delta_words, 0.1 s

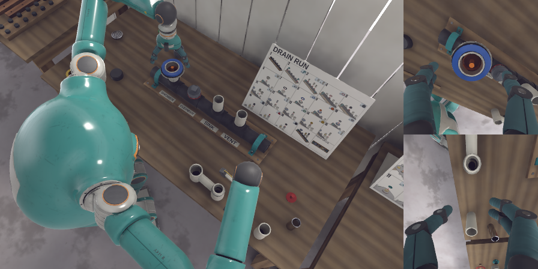R 122 935 239, 1 100 0, 65 -1 76, 67, tips 0 -43 145, 12 42 146, -12 41 146. L -118 899 782, -2 100 1, 98 2 -19, 122, tips 0 69 148, 12 -67 149, -12 -73 147. Base. Camera 1101, 0 89 45, 100 -1 0

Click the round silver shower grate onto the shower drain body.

R open 1t500500500i500501500m500500500 L open 4t500506498i500493497m500500500 B500500500
